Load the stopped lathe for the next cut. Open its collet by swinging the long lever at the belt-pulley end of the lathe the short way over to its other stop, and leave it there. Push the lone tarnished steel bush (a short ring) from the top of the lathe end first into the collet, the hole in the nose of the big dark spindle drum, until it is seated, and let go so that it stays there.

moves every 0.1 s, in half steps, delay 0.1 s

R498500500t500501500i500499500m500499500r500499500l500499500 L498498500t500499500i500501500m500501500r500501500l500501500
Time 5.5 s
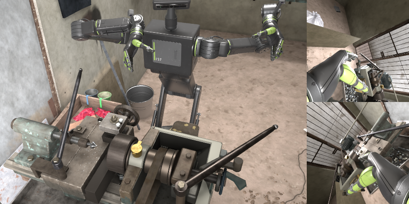C541 R480658502555520419419535453096t515488623i521606624m504606625r487607622l472604602e404654565 L612648505429514431433457561096t515512623i521394624m504394625r487393622l472396602e642696592

R490504496500498506500t500512501i500488501m500488500r500488500l500491505 L494502490502500494500t500489501i500512501m500512500r500512500l500509505
R478514492500492518500t500512501i500486501l500492504 L489506476504502486500t500488501i500514501r500512500l500508504
R468522487499488526500t500507501i500494500m500488500r500489500 L485510462506504478500t500486501i500513500m500512500r500512500
R462526485499486530500t500505500i500496500m500495500l501495502 L485512454505504472500t500494500i500501500m500502500r500507500l501506503
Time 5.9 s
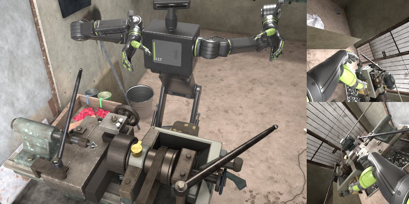C541 R478660501556525421418528450080t515499624i521593625m504595625r487595622l472595607e402656567 L611650501429520432431460561079t515501624i521408625m504405625r487405622l472405607e642694590

R462524485499486532500t500506500m500499500 L485514450507504470500t500487501i500505501m500504500r500507500l500505502
R462526485499486534500t501519500i500490501m500498500 L485516450507502470500t500495500i500505500m500505500r500505500l500505501
R464526485499486534500t500507500i500496500m500497500 L485516452507502472500i500503500
R464526485499486534500t500495500i500502500m500499500 L485514452505502472500t500502500i500498500m500501500l500501500
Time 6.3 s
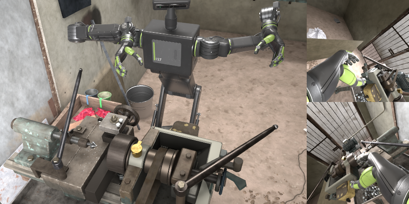C541 R470667497557538427419507441062t516512625i521586626m504591625r488592622l473591609e396662573 L608654491434539436425472561063t515490625i521414626m504411625r488413622l473412609e644687583

R464526485501486534500 L485514452505504470500t501485499i500507500m500504500r500501500
R464526485501486534500 L483516452507504470500t500501500i500499500m500501500
R462526485499486532500 L483514452507502472500t500489499i500506500m500505500e501478438
R464526485499486532500 L483514452507502472500t499508500i500498500m500501500e498484432
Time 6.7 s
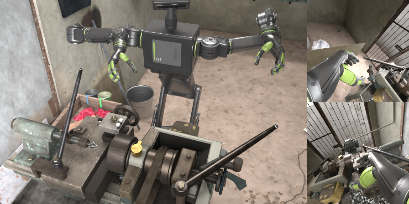C541 R463673494553552433427487433072t515503625i521590626m504590625r488592622l473591609e392666579 L606659480442556440423486562056t515486625i521415626m504414625r488414622l473412609e645681573

R464526487499486534500 L483514452505504472500e496492432
R464526487499486534500 L483516452505504470500m500499500e492496428
R466526487499486532500 L483516452507502470500m500499500e488500420
R466526487499486532500 L483514452507502470500e482510412
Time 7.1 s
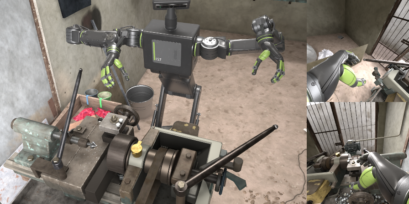C541 R455680491545564438440470426073t515503625i521590626m504591625r488592622l473591609e389670585 L603663470455570445423499563061t515491625i521415626m504415625r488414622l473412609e645679558

R464526485499486534500 L483514452505504470500
R466526487499486534500 L483516452505504472500
R466526487499486534500 L483514452505502472500e458538403
R466526487499484534500 L483516452507502472500e458530411
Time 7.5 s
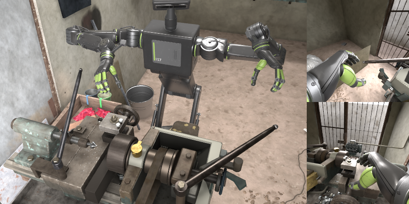C541 R448686487534574442458457420073t515503625i521590626m504591625r488592622l473591609e387672588 L600668459469581450426512566062t515492625i521415626m504415625r488414622l473412609e640683538

R466526487499484532500 L481516452507504470500
R468528489499486532500 L483516454505504470500
R468528491499488534500 L483516454505502470500
R468526489499486534500 L483516454505502470500
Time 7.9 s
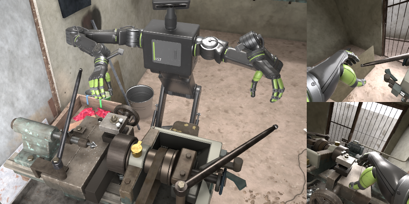C541 R440693484521581445479449417073t515503625i521590626m504591625r488592622l473591609e387673590 L597672448487589456431524569062t515492625i521415626m504415625r488414622l473412609e631689522

R468526489499486532500 L481516454505504472500
R468526489499486532500 L483516454505504472500
R468528489499486534500 L483516454505502472500
R468528487499486534500e502494498 L485518456505502472500
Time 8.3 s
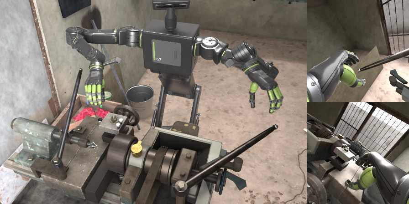C541 R433699481506584446501446416073t515503625i521590626m504591625r488592622l473591609e386674591 L594677438506592461440535572062t515492625i521415626m504415625r488414622l473412609e623690513

R470524489499488530500 L485516462505504476500e478498478
R476518493501490524500 L489510470504502482500
R482514496500492520500 L494506480502502486500
R488508496498492514500 L494504486502502490500
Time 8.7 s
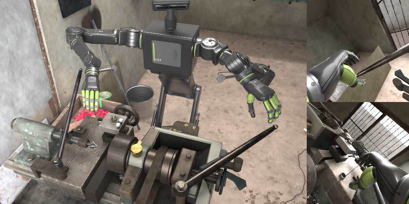C541 R426704478493584446520448417073t515503625i521590626m504591625r488592622l473591609e387674591 L592680430520591464447541574062t515492625i521415626m504415625r488414622l473412609e617690508

R492506498498496508500 L496504492502500494500
hold
hold
hold
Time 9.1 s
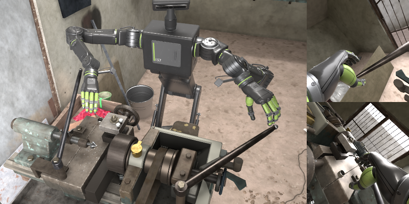C541 R424706477490583445525449418073t515503625i521590626m504591625r488592622l473591609e387674591 L592681428524591465449542575062t515492625i521415626m504415625r488414622l473412609e615690506

R500498504
L500498502
R500498504 L500496504
hold
R500496504
hold
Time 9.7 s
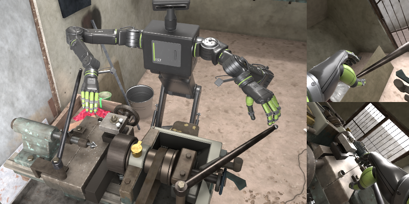C541 R425706478490583445525449418073t515503625i521590626m504591625r488592622l473591609e387674591 L592681428524591465449542575062t515492625i521415626m504415625r488414622l473412609e616690506

R500498504
Lm500501500r500501500l500501500
L500508498t500489500i500510500m500512500r500512500l500512500
L498526490l500512500
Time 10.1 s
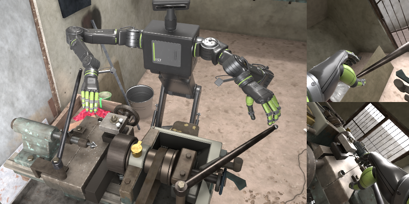C541 R425706478490583445525449418073t515503625i521590626m504591625r488592622l473591609e387674591 L592681428524591465449542575061t515491625i521415626m504415625r488415622l473413609e616690506

L502542484t500490500i500510500m500512500r500512500l500510500
L508550482t500490500i500514500m500512500r500512500l500511500
L512544484t500490500i500514500m500512500r500512500l500511500
L510530490t500489499i500514499m500512499r500512500l500512500
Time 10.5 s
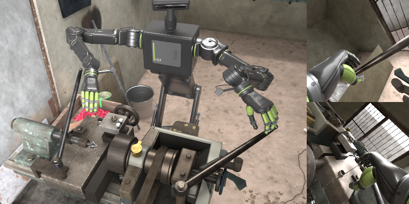C541 R425706478490583445525449418073t515503625i521590626m504591625r488592622l473591609e387674591 L593690424524591465449542575029t515477625i521432626m504433626r488432622l472430610e617694507

L506518496t500491499i500503499m500501499r500507500l500506500
L500516498t501495498i500506498m500502499r500502499l500504500
Lr500502499
Lr500502500
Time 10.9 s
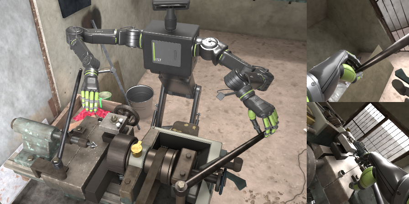C541 R425706478490583445525449418073t515503625i521590626m504591625r488592622l473591609e387674591 L594693423524590464449543574016t515468623i521436626m504436625r487439621l472439610e617695508

L498512502m500502499r500501500
L498512502
Ri500499500m500499500 Lr501503499
Rt500516500i500488500m500487500 Lt500497499i499506498
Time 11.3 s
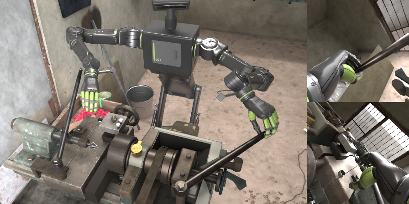C541 R425706478490583445525449418073t515503625i521590626m504591625r488592622l473591609e387674591 L594693422524590464449543575017t515468623i521436626m504436625r487437622l472440609e618695508

Rt500523500m499491503 Lt500494499i499508498m500504499l500502500
Ri500491500m499484497 Lt500493499i499508498m500505499
Rm500484496 Li500509498
Rm501484495 Lt500492497i500510497r500505498
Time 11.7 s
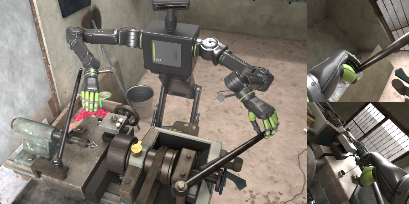C541 R425706478490583445525449418037t515524625i521578626m503574625r488592622l473591609e387674591 L594694422524590465449543575016t515468623i521437626m504436625r488437622l472441610e618695508

Rm501486495 Lt500491497m500505498
Rm501487495 Lt500490497i499511497m500506498
Rm501488495 Lt500489497
Rm500489496 Lt501488496i499512496
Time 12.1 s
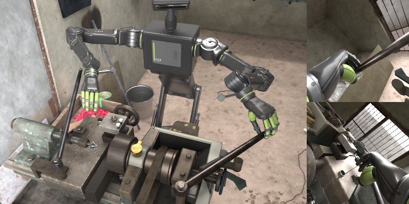C541 R425706478490583445525449418026t515526625i521578626m505555618r488592622l473591609e387674591 L594694422524590465449543575015t515467623i521437626m504437625r487437622l472442609e618695508

Rm500489495 Lt501487496m501506498
Rm500491496 Lt501486496i500513496
Rm501495497 Lt501485495m501507497
Lt501484494i499514495
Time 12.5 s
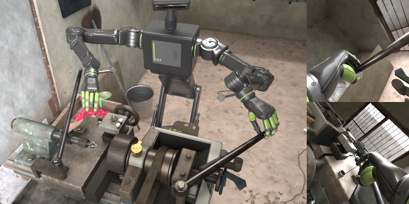C541 R425706478490583445525449418019t515526625i521578626m505542613r488592622l473591609e387674591 L594694422524590465449543575015t515467623i521437626m504437625r487437622l472442609e618695508

R502502502500496506500 L494502508
R504506500500492518500 L490502512502498500500t501482494i499515495m500508497
R506512500501490526500 L486502518502496500500t501482493i499516494r501506498
R508514502499488530500 L481502526500494500500
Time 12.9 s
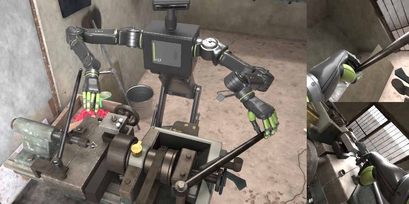C541 R425707477485582445532452419019t515526625i521578626m505542612r488592622l473591609e387673591 L594694423525590465448543574015t515466623i521436626m504436626r487436622l472442609e618695508

R508514504499486532500 L475502535500492500500t501481493i499519493m500511496
R508516504499486532500 L471502539502490500500
R508516502499486532500e506486482 L471502537502488502500t502480492i499520493m500512495
R510518500499486532500 L475502533502488502500t502478491
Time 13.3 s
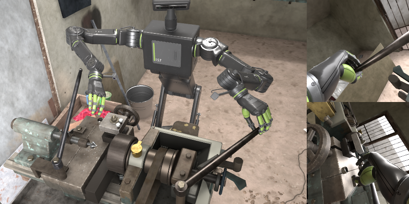C541 R427710477472577443551461423019t515526625i521578626m505542612r488592622l473591609e388672588 L590694428527590466444543571014t515466623i521437626m504437625r488437622l472442609e616696507

R512516498499486534500 L477502529502490500500t502476490i499520493
R510518498501486534500 L479502528502490500500
R508514500501486528500 L477500525t502474489i499521492e490480490
R506512502499488524500 L478502522502494500500e504450498
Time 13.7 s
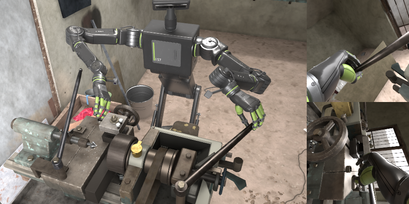C541 R429714476460568439567476429019t515526625i521578626m505542612r488592622l473591609e389670584 L585694433529590468439543567014t515466623i521437626m503437625r488437621l472442609e613696505

R504508502498492518500 L486504520502494502500t503472487i499522491m501512495e512444504
R502506502500496512500e502498492 L490504516502494502500e506460504
R502504502500496510500 L492504514t503471486i499524490r500507498e502478502
R502502504 Le502486502
